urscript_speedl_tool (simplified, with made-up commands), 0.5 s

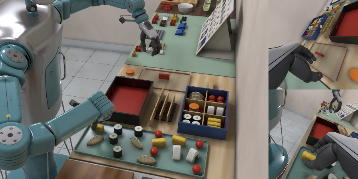R -138 752 902, -31 94 14, 41 0 91, 17, tips 15 24 124, 15 69 125, 6 44 75. L 65 679 1337, 0 100 0, -72 0 69, 40, tips 15 -20 124, 21 -74 125, 4 -74 125. Base. Camera 1590, 0 55 83, 100 1 0

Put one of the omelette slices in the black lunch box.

right: speedl(in_tool([-0.001, 0.001, 0.002, 0.00, 0.00, 0.00]), a=5)
right: rq_move(229)
right: set_thumb([0.000, 0.010, 0.001])
right: set_index([-0.001, -0.007, 0.000])
right: set_middle([0.000, 0.000, 0.000])
left: speedl(in_tool([0.000, 0.000, 0.000, 0.00, 0.00, 0.00]), a=5)
left: rq_move(149)
left: set_thumb([0.000, 0.000, 0.000])
left: set_index([0.000, 0.000, 0.000])
left: set_middle([0.000, 0.000, 0.000])
set_base([0.000, 0.000, 0.000])
